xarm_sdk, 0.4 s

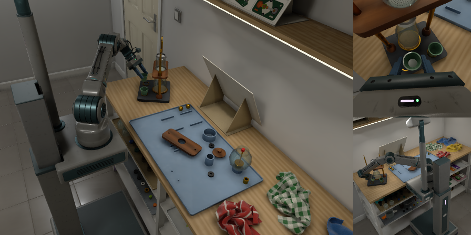R 519 451 104, 39 -54 -74, -80 -60 1, 48. Base. Camera -140 -964 1024, 43 65 -63, 86 -51 7
arm.set_servo_cartesian([519.3, 450.6, 103.7, 179.0, -42.1, -52.4])
arm.set_gripper_position(369)
base.move(0.0, 0.0, 0.0)

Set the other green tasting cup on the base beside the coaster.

arm.set_servo_cartesian([542.4, 467.6, 90.2, 179.5, -42.3, -50.3])
arm.set_gripper_position(326)
